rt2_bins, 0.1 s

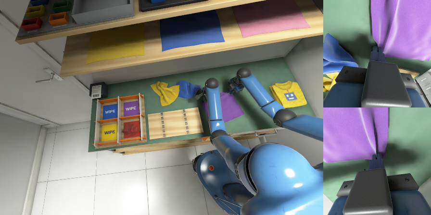R 588 -14 30, 0 0 -100, 95 31 0, 2. L 550 182 31, 0 0 -100, -99 -16 0, 3. Base. Camera 112 444 1044, 39 6 -92, -11 -99 -11

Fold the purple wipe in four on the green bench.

0 131 128 125 128 128 124 253 130 129 125 128 128 131 240 128 128 128
